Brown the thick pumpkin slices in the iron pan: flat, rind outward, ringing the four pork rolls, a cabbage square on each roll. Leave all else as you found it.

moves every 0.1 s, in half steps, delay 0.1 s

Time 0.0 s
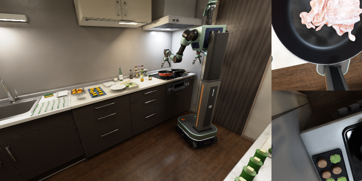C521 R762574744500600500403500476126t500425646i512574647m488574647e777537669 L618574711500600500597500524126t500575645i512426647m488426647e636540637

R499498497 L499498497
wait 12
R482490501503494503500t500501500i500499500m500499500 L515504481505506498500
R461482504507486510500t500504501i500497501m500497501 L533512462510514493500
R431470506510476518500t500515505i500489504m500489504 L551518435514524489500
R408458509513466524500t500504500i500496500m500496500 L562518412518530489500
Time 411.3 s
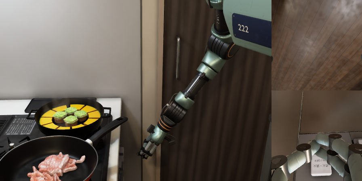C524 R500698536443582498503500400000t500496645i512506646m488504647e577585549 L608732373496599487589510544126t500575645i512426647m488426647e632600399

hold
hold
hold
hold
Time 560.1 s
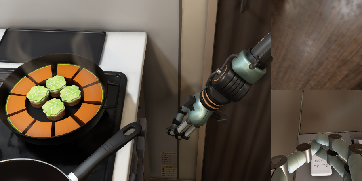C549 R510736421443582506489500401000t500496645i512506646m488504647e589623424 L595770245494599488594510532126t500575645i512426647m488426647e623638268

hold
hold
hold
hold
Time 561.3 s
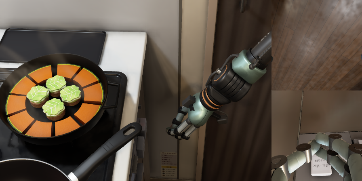C549 R510736421443582506489500401000t500496645i512506646m488504647e589623424 L595770245494599488594510532126t500575645i512426647m488426647e623638268

hold
hold
hold
hold
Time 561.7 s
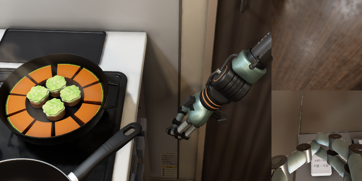C549 R510736421443582506489500401000t500496645i512506646m488504647e589623424 L595770245494599488594510532126t500575645i512426647m488426647e623638268

hold
hold
hold
hold
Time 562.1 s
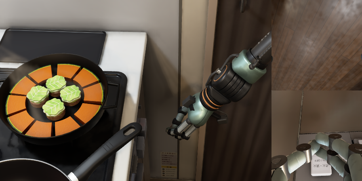C549 R510736421443582506489500401000t500496645i512506646m488504647e589623424 L595770245494599488594510532126t500575645i512426647m488426647e623638268

hold
hold
hold
hold
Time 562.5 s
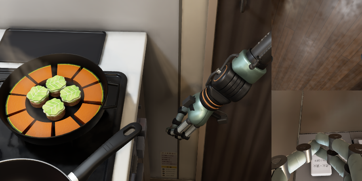C549 R510736421443582506489500401000t500496645i512506646m488504647e589623424 L595770245494599488594510532126t500575645i512426647m488426647e623638268

hold
hold
hold
hold
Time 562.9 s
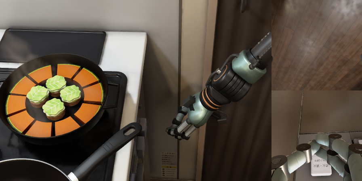C549 R510736421443582506489500401000t500496645i512506646m488504647e589623424 L595770245494599488594510532126t500575645i512426647m488426647e623638268

hold
hold
hold
hold
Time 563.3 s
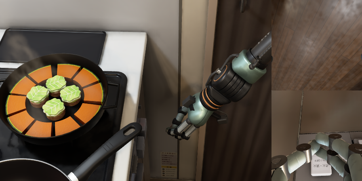C549 R510736421443582506489500401000t500496645i512506646m488504647e589623424 L595770245494599488594510532126t500575645i512426647m488426647e623638268

hold
hold
hold
hold
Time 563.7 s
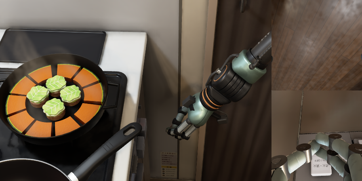C549 R510736421443582506489500401000t500496645i512506646m488504647e589623424 L595770245494599488594510532126t500575645i512426647m488426647e623638268

hold
hold
hold
hold
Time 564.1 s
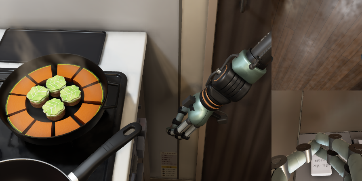C549 R510736421443582506489500401000t500496645i512506646m488504647e589623424 L595770245494599488594510532126t500575645i512426647m488426647e623638268

hold
hold
hold
hold
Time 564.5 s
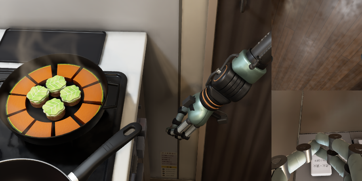C549 R510736421443582506489500401000t500496645i512506646m488504647e589623424 L595770245494599488594510532126t500575645i512426647m488426647e623638268

hold
hold
hold
hold
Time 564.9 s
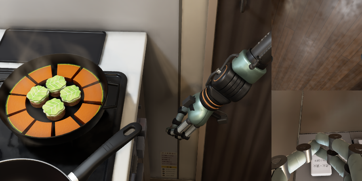C549 R510736421443582506489500401000t500496645i512506646m488504647e589623424 L595770245494599488594510532126t500575645i512426647m488426647e623638268

hold
hold
hold
hold
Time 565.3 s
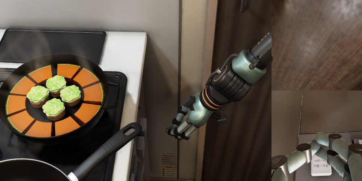C549 R510736421443582506489500401000t500496645i512506646m488504647e589623424 L595770245494599488594510532126t500575645i512426647m488426647e623638268

hold
hold
hold
hold
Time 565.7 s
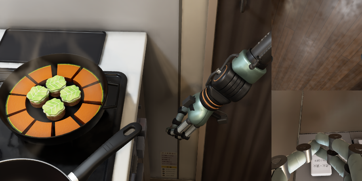C549 R510736421443582506489500401000t500496645i512506646m488504647e589623424 L595770245494599488594510532126t500575645i512426647m488426647e623638268

hold
hold
hold
hold
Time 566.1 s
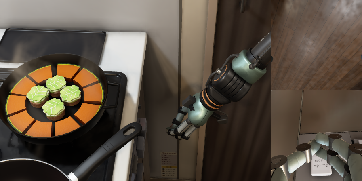C549 R510736421443582506489500401000t500496645i512506646m488504647e589623424 L595770245494599488594510532126t500575645i512426647m488426647e623638268

hold
hold
hold
hold
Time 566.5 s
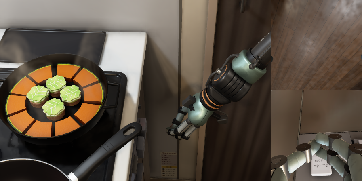C549 R510736421443582506489500401000t500496645i512506646m488504647e589623424 L595770245494599488594510532126t500575645i512426647m488426647e623638268

hold
hold
hold
hold
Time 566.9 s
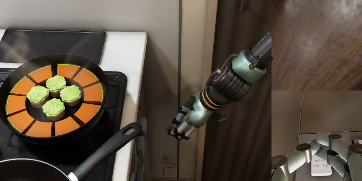C549 R510736421443582506489500401000t500496645i512506646m488504647e589623424 L595770245494599488594510532126t500575645i512426647m488426647e623638268

hold
hold
hold
hold
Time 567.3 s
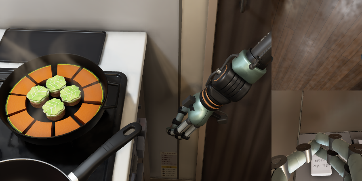C549 R510736421443582506489500401000t500496645i512506646m488504647e589623424 L595770245494599488594510532126t500575645i512426647m488426647e623638268

hold
hold
hold
hold
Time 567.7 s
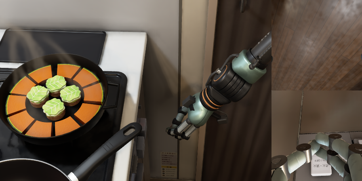C549 R510736421443582506489500401000t500496645i512506646m488504647e589623424 L595770245494599488594510532126t500575645i512426647m488426647e623638268

hold
hold
hold
hold
